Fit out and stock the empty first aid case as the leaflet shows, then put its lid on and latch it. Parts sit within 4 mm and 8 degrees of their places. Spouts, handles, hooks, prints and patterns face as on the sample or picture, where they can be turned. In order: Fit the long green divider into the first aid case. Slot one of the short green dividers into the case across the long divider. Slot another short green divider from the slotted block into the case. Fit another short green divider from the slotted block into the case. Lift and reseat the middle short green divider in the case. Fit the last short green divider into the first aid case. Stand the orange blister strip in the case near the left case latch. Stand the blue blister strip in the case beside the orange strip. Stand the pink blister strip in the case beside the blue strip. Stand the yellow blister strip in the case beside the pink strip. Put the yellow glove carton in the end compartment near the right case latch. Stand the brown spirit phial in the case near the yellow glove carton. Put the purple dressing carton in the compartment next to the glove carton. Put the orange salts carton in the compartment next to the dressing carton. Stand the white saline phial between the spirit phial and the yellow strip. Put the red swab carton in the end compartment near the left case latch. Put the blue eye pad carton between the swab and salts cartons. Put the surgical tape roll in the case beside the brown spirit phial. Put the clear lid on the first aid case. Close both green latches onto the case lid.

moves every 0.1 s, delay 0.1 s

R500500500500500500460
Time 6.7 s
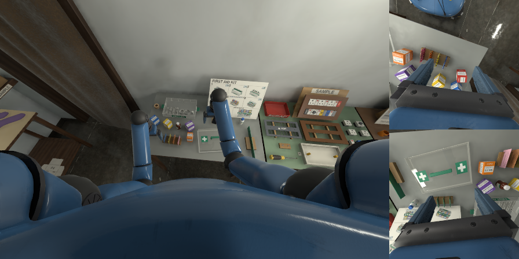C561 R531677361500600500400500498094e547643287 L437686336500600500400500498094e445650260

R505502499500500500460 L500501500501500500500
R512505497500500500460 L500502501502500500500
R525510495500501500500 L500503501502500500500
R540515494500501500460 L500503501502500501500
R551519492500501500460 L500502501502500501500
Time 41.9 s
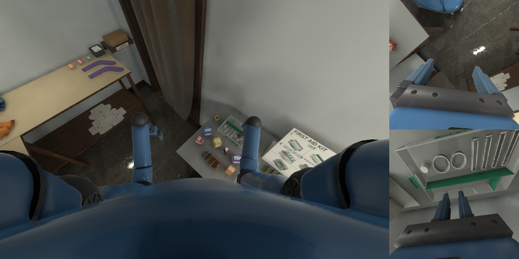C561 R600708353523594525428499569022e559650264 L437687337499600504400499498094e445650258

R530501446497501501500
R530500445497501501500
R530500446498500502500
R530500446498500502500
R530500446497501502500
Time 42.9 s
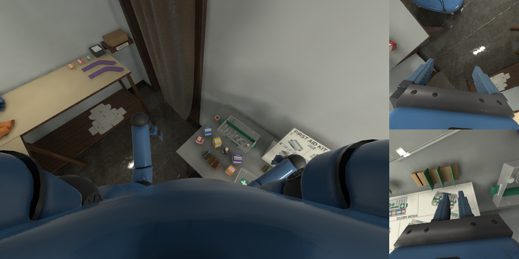C561 R632708293515597517428499570022e551651249 L437688336499600504400499498094e446650258

R519507468498501501500
R511508481
R506507491
R502504496
R501501499499500500500
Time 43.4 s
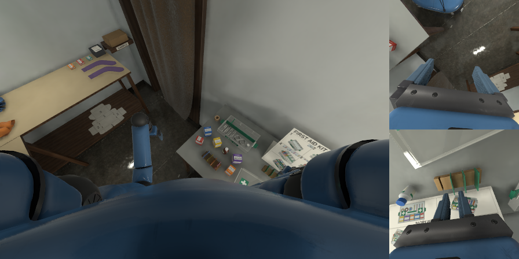C561 R638712284514598516429499570022e553651250 L437687337499600504400499498094e445650258

hold
hold
R500505500
R500511500
R501518500500500499500
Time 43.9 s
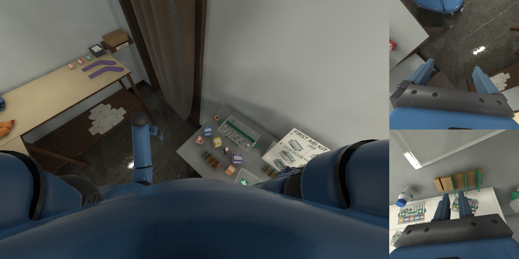C561 R638714284514598515429500570022e554651250 L437688337499600504400499498094e445650258

R501522500
R500521500
R500518500
R500513500
R500507500
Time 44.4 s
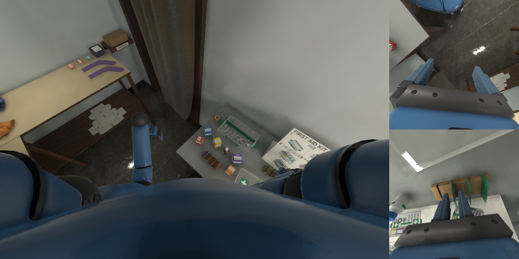C561 R638724284515598515429500570022e555651251 L437688336499600504400499498094e445650258

R500503500
hold
hold
R500499500500500500478
hold
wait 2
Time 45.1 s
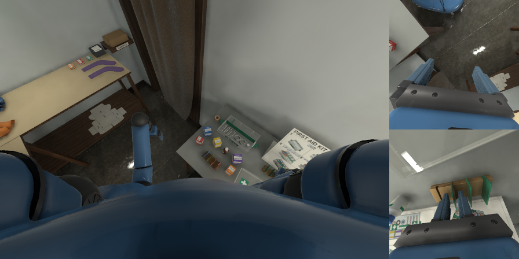C561 R638726284515598515429500570017e555651251 L437688336499600504400499498094e445650258

hold
hold
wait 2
R500494499
R500487499
R500476500
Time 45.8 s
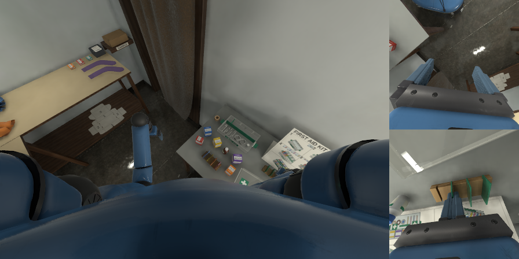C561 R638725284515598515429500570002e555651251 L437688336499600504400499498094e445650258

R499467501
R496463506
R493466514499500501500
R487476527
R482486539499500502500
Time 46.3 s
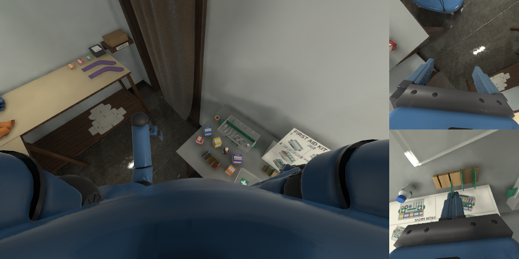C561 R637708287515598514429501570002e553651250 L437688337499600504400499498094e446650258

R476493548499500502500
R473498554498499502500
R472500556498499503500
R472500556499500503500
R472500556499500502500
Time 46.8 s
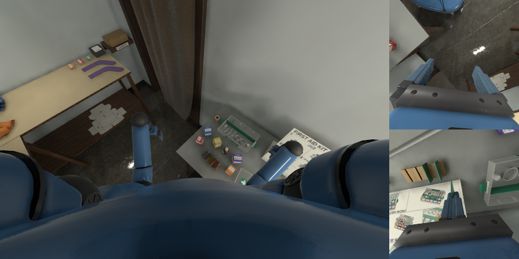C561 R624704313512599510428501570002e558651254 L437688337499600504400499498094e445650258

R472500556499500502500
R472500556499500503500
R472500556499500503500
R472499556498500503500
R472499557
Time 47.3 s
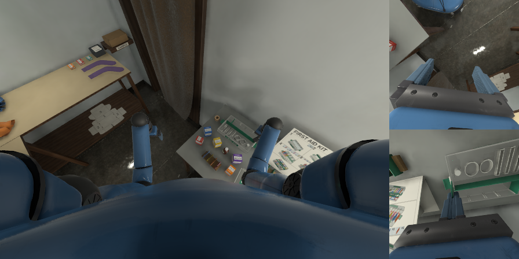C561 R608704344508599507429501570002e565648270 L437687337499600504400499498094e445650258

R472499556499500502500
R473500555498500502500
R476504549499499502500
R480509540500499502500
R487517527500500502500
